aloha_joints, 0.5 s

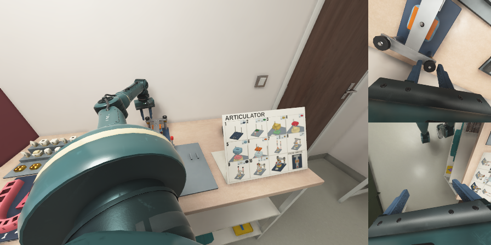R joints 137 36 -105 100 -51 98 -119, 389 -148 372, 0 0 -100, 0 100 0, 110. L joints -39 84 48 41 80 -92 33, 213 791 118, 0 0 -100, -100 7 0, 38. Torso joints 424. Base. Head 60 32. Camera 74 77 513, 42 73 -53, 86 -50 0
[-0.673, 1.466, 0.836, 0.718, 1.395, -1.614, 0.575, 0.34, 2.393, 0.637, -1.837, 1.738, -0.893, 1.711, -2.082, 1.00, 0.424, 0.000, 0.000, 0.000, 1.044, 0.564]

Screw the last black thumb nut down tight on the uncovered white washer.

[-0.727, 1.473, 0.869, 0.716, 1.416, -1.608, 1.638, 0.34, 2.393, 0.636, -1.836, 1.736, -0.893, 1.712, -2.082, 1.00, 0.423, 0.000, 0.000, 0.000, 1.042, 0.564]
